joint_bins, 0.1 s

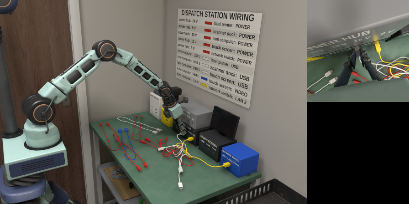R joints -9 51 -15 82 24 25 -17, 728 -3 59, 42 -1 -91, -1 -100 0, 16. Torso joints 341. Base. Camera -63 -1112 730, 45 82 -35, 88 -48 1

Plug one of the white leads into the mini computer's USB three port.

128 128 128 127 128 128 128 55 128 128 128 128
